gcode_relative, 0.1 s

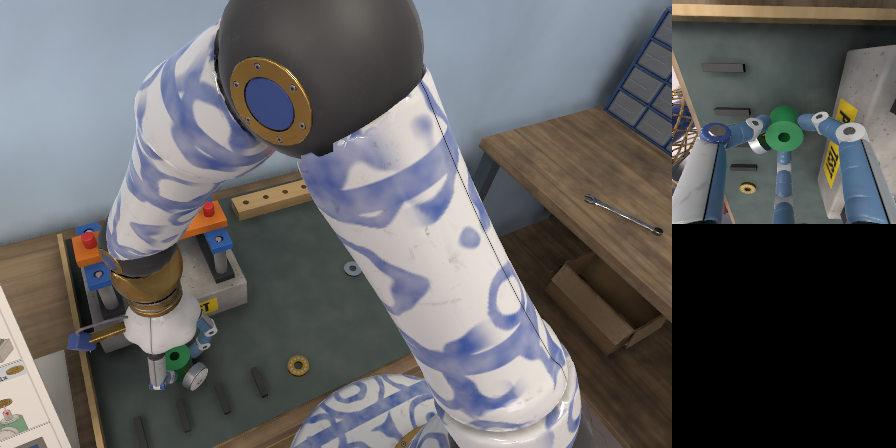R 386 221 829, -1 0 -100, 88 -48 0, 35, tips 0 -25 146, 23 13 146, -22 13 146. Base. Camera 42 229 1453, 56 -40 -73, -47 -88 11

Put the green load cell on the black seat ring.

G91 G1 X1.1 Y-0.2 Z17.3 A0.0 B0.0 C0.0 S19.7
